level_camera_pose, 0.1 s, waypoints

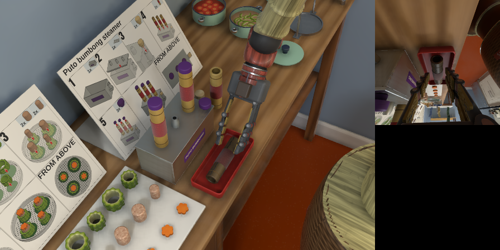R 59 906 699, -33 78 -54, 86 1 -51, 45. Camera 964, -5 77 64, 100 6 0
R515726425467578446586501449045

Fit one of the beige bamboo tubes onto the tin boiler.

R515722425472582450590503456045
